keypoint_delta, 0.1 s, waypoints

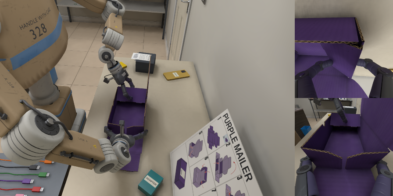R -50 671 555, 5 47 88, 100 0 -5, 126, tips 0 -84 141, 0 86 140. L -31 645 754, 51 85 -12, 7 11 99, 50, tips 0 33 131, 0 -33 132. Base. Camera 702, 4 66 75, 100 -6 0

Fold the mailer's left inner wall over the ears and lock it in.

R499499501502504499502499500t500504502i500493504 L501501501498500493498500502t500498499i500500501 B500500500
